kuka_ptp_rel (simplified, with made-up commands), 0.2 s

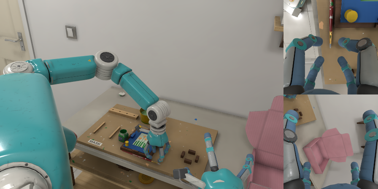R joints 14 47 19 125 94 -65 46, 438 -284 361, 59 78 -22, 78 -48 40, 126, tips 0 -73 123, 72 0 123, 0 72 123, -72 0 123. L joints 87 28 -98 80 94 -65 -27, 485 83 68, 1 1 -100, 9 100 1, 41, tips 0 27 123, 28 0 123, 0 -27 123, -28 0 123. Torso joints 477. Base. Camera 104 -590 771, 37 80 -48, 91 -41 1

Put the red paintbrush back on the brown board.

R: PTP_REL {A1 -0.09, A2 0.17, A3 -0.05, A4 -0.05, A5 0.14, A6 0.18, A7 -0.08}
L: PTP_REL {A1 4.68, A2 6.29, A3 -0.62, A4 12.21, A5 -3.49, A6 2.41, A7 8.01}
L: GRIP(40.2)
L: SET_ring({ring_x 1.1, ring_y 0.0, ring_z -0.2})
